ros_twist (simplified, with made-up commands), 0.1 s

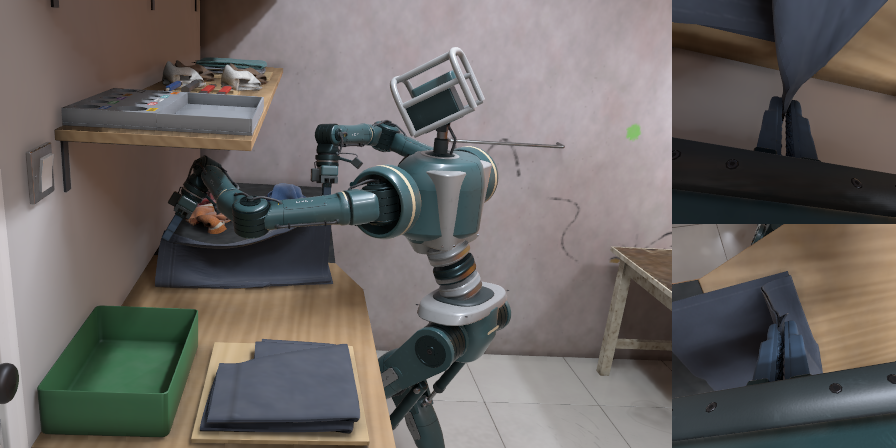R 293 136 1000, -19 18 -97, -71 66 26, 4. L 565 472 926, 21 49 -85, -77 62 16, 6. Base. Camera -797 1462 1516, 59 -75 -31, -77 -64 6

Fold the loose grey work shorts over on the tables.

right_twist: {linear: {x: 0.057, y: -0.059, z: -0.075}, angular: {x: 0.16, y: 0.15, z: 0.00}}
right_gripper: {position: 0.005}
left_twist: {linear: {x: 0.032, y: -0.030, z: -0.040}, angular: {x: 0.10, y: 0.10, z: 0.08}}
left_gripper: {position: 0.007}
cmd_vel: {linear: {x: 0.000, y: 0.000}, angular: {z: 0.00}}
